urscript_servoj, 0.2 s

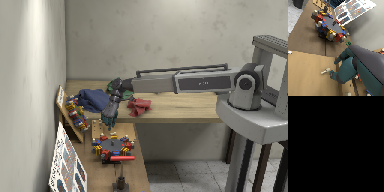R joints 49 74 218 38 -78 -102, 558 -421 53, 0 -1 -100, 73 69 0, 9, tips 15 28 122, 15 67 123, 6 36 87, -9 32 78, -19 32 70. Torso joints 715. Base. Camera 1131 1182 986, -39 -83 -40, -91 40 7
servoj([0.8566, 1.2878, 0.218, 0.6554, -1.3671, -1.7794])
rq_move(231)
set_thumb([0.015, 0.028, 0.122])
set_index([0.015, 0.067, 0.123])
set_middle([0.006, 0.036, 0.087])
set_ring([-0.009, 0.032, 0.078])
set_little([-0.019, 0.032, 0.070])
set_torso([0.715])
set_base([0.000, 0.000, 0.0000])

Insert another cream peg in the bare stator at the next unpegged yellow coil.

servoj([0.8529, 1.2905, 0.235, 0.6318, -1.4612, -1.9039])
rq_move(232)
set_index([0.016, 0.067, 0.123])
set_middle([0.006, 0.036, 0.086])
set_ring([-0.009, 0.032, 0.077])
set_little([-0.018, 0.033, 0.070])
set_base([0.000, 0.000, -0.0001])
